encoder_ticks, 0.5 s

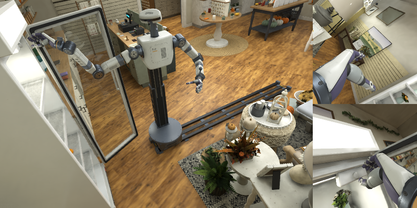R joints 12 75 57 87 -39 -62 81, 175 -867 1203, 12 -99 -3, -71 -11 70, 35, tips 15 22 124, 21 72 125, 4 72 125, -13 73 122, -28 74 109. L joints -12 42 -17 115 -13 16 140, 460 138 673, 20 -97 14, -98 -21 -5, 96, tips 15 12 123, 21 -106 124, 4 -106 125, -13 -107 122, -28 -104 102. Torso joints 933. Base. Camera 1516 -471 1524, -74 20 -64, 35 93 -12
2186,2904,2694,3033,1605,1337,2967,35,15,22,124,21,72,125,4,72,125,-13,73,122,-28,74,109,1911,2521,1851,3357,1900,2230,3639,96,15,12,123,21,-106,124,4,-106,125,-13,-107,122,-28,-104,102,933,0,0,2048

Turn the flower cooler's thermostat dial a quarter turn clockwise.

2197,2948,2661,2906,1592,1389,3051,36,15,21,124,21,72,125,4,71,125,-13,73,122,-28,75,109,1910,2522,1852,3357,1901,2231,3639,96,15,12,123,21,-106,124,4,-106,125,-13,-107,122,-28,-104,102,933,0,0,2048
